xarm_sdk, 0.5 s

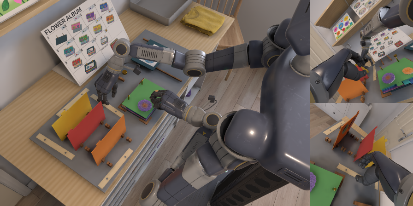R 588 119 91, 0 1 -100, 8 100 0, 30, tips 15 24 124, 24 69 126, 6 69 126, -10 40 66, -21 40 59. L 379 77 191, 68 -1 -73, -73 0 -68, 16, tips 15 -31 125, 23 -63 126, 6 -62 125, -10 -40 66, -21 -39 59. Base. Camera 161 547 941, 24 -51 -83, -85 -53 7
right.set_servo_cartesian([587.9, 119.0, 90.8, 179.7, -0.3, 175.1])
right.set_gripper_position(264)
right.move_thumb(15.1, 24.2, 124.3)
right.move_index(24.0, 68.9, 125.6)
right.move_middle(6.1, 69.0, 125.7)
right.move_ring(-9.5, 40.0, 66.0)
right.move_little(-21.0, 39.5, 59.4)
left.set_servo_cartesian([378.9, 77.1, 190.5, -137.0, -0.2, -90.4])
left.set_gripper_position(141)
left.move_thumb(15.0, -31.5, 124.6)
left.move_index(23.3, -62.7, 125.8)
left.move_middle(5.9, -62.2, 125.1)
left.move_ring(-10.1, -40.1, 66.0)
left.move_little(-21.1, -39.3, 59.4)
base.move(0.0, 0.0, 0.0)

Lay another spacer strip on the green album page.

right.set_servo_cartesian([588.7, 126.1, 73.9, 179.5, 0.0, 176.7])
right.set_gripper_position(263)
right.move_thumb(15.3, 24.6, 124.2)
right.move_index(24.0, 69.0, 125.6)
right.move_ring(-9.6, 40.4, 65.3)
right.move_little(-20.8, 39.6, 59.5)
left.set_servo_cartesian([427.4, 138.2, 226.7, -152.6, 0.0, -90.4])
left.set_gripper_position(144)
left.move_thumb(14.9, -31.6, 124.7)
left.move_middle(5.9, -61.9, 125.3)
left.move_ring(-10.2, -40.0, 65.7)
left.move_little(-20.7, -39.3, 59.4)
base.move(0.0, 0.1, 0.0)
